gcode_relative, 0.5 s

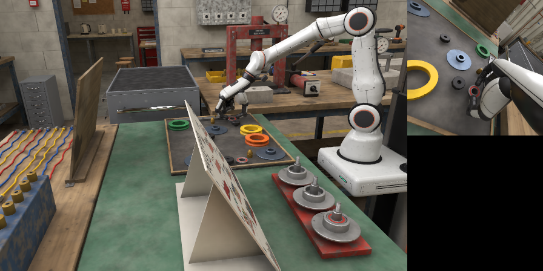R 537 -266 18, -1 1 -100, 100 -3 -1, 19, tips 24 39 155, 25 94 156, 9 64 89, -14 61 80, -31 59 72. Base. Camera 854 1090 501, -12 -92 -37, -99 14 -3

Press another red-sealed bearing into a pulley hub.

G91 G1 X-0.2 Y0.3 Z-5.9 A0.0 B0.0 C0.0 S3.9
